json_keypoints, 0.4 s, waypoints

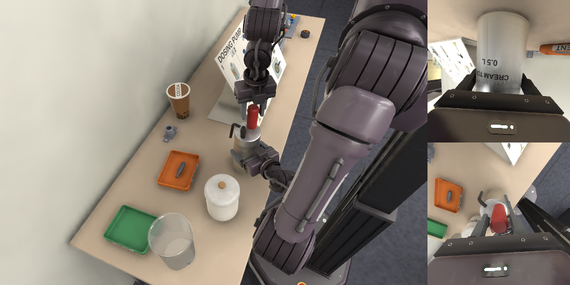R 317 25 252, -1 1 -100, -73 -68 0, 48. L 324 43 97, 83 -49 -27, 51 86 0, 89. Base. Camera 105 589 853, 34 -53 -78, -87 -50 -4
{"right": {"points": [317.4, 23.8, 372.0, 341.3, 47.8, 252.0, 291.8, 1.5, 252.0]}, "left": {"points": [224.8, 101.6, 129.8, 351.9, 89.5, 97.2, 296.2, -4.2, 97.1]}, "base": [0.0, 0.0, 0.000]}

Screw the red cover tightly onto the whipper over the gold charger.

{"right": {"points": [318.0, 24.3, 372.3, 314.1, 58.7, 252.5, 318.2, -9.0, 252.1]}, "left": {"points": [225.7, 102.5, 129.9, 350.2, 85.4, 97.1, 299.1, 0.6, 96.8]}, "base": [-0.7, -0.4, 0.000]}
